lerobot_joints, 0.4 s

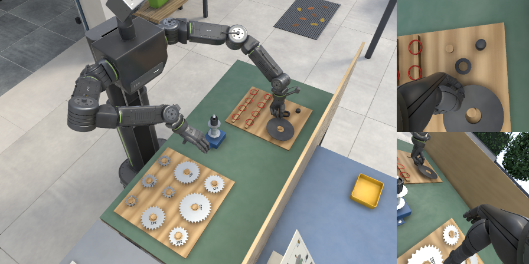R joints 119 40 -126 119 -115 43 -114, 505 -93 214, 0 0 -100, 90 44 0, 81, tips 13 -10 103, 18 89 104, 3 90 105, -11 90 102, -24 88 86. L joints 83 45 -117 53 116 -52 138, 631 380 44, 58 -50 -64, 49 -42 77, 0, tips 18 -56 90, 17 -65 106, 4 -60 105, -8 -27 57, -17 -29 51. Torso joints 792. Base. Camera 1067 -626 1259, -45 44 -78, 74 67 -4
{"right_j1.pos": 118.6, "right_j2.pos": 39.8, "right_j3.pos": -126.3, "right_j4.pos": 118.7, "right_j5.pos": -115.3, "right_j6.pos": 42.8, "right_j7.pos": -114.0, "right_grip.pos": 100, "right_thumb_x.pos": 12.5, "right_thumb_y.pos": -10.4, "right_thumb_z.pos": 103.3, "right_index_x.pos": 17.7, "right_index_y.pos": 89.0, "right_index_z.pos": 104.3, "right_middle_x.pos": 3.3, "right_middle_y.pos": 89.6, "right_middle_z.pos": 105.3, "right_ring_x.pos": -10.5, "right_ring_y.pos": 89.9, "right_ring_z.pos": 102.2, "right_little_x.pos": -23.7, "right_little_y.pos": 87.9, "right_little_z.pos": 85.7, "left_j1.pos": 83.4, "left_j2.pos": 45.1, "left_j3.pos": -117.1, "left_j4.pos": 52.6, "left_j5.pos": 116.3, "left_j6.pos": -51.9, "left_j7.pos": 138.4, "left_grip.pos": 0, "left_thumb_x.pos": 18.5, "left_thumb_y.pos": -56.4, "left_thumb_z.pos": 90.2, "left_index_x.pos": 17.4, "left_index_y.pos": -64.8, "left_index_z.pos": 105.7, "left_middle_x.pos": 3.7, "left_middle_y.pos": -60.2, "left_middle_z.pos": 104.5, "left_ring_x.pos": -8.0, "left_ring_y.pos": -27.3, "left_ring_z.pos": 56.7, "left_little_x.pos": -16.7, "left_little_y.pos": -28.7, "left_little_z.pos": 51.1, "t1.pos": 792.1, "forward.pos": 0.0, "left.pos": 0.0, "turn_left.pos": 0.0}

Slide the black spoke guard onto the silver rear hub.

{"right_j1.pos": 118.6, "right_j2.pos": 39.8, "right_j3.pos": -126.3, "right_j4.pos": 118.8, "right_j5.pos": -115.4, "right_j6.pos": 42.9, "right_j7.pos": -113.9, "right_grip.pos": 100, "right_thumb_x.pos": 12.5, "right_thumb_y.pos": -10.3, "right_thumb_z.pos": 103.3, "right_index_x.pos": 17.8, "right_index_y.pos": 89.0, "right_index_z.pos": 104.3, "right_middle_x.pos": 3.3, "right_middle_y.pos": 89.6, "right_middle_z.pos": 105.3, "right_ring_x.pos": -10.6, "right_ring_y.pos": 89.9, "right_ring_z.pos": 102.2, "right_little_x.pos": -23.7, "right_little_y.pos": 87.8, "right_little_z.pos": 85.8, "left_j1.pos": 82.8, "left_j2.pos": 48.2, "left_j3.pos": -115.8, "left_j4.pos": 55.5, "left_j5.pos": 118.3, "left_j6.pos": -48.2, "left_j7.pos": 136.0, "left_grip.pos": 0, "left_thumb_x.pos": 17.7, "left_thumb_y.pos": -59.1, "left_thumb_z.pos": 88.2, "left_index_x.pos": 18.0, "left_index_y.pos": -59.1, "left_index_z.pos": 105.9, "left_middle_x.pos": 4.1, "left_middle_y.pos": -56.2, "left_middle_z.pos": 103.0, "left_ring_x.pos": -8.2, "left_ring_y.pos": -27.3, "left_ring_z.pos": 56.8, "left_little_x.pos": -16.3, "left_little_y.pos": -28.9, "left_little_z.pos": 50.8, "t1.pos": 792.2, "forward.pos": 0.0, "left.pos": 0.0, "turn_left.pos": 0.0}
